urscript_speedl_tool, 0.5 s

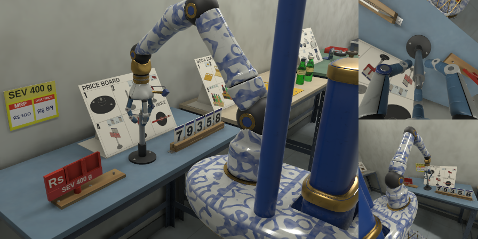R -130 504 1250, 0 100 1, -63 0 -78, 31, tips 0 -23 147, 21 12 146, -21 12 147. Base. Camera 664, 1 37 93, 100 -2 0

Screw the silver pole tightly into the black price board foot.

speedl(in_tool([0.000, 0.001, -0.001, -0.01, 0.00, -1.90]), a=5)
rq_move(198)
set_thumb([0.000, 0.000, 0.000])
set_index([0.000, 0.000, 0.000])
set_middle([0.000, 0.000, 0.000])
set_base([0.000, 0.000, 0.000])
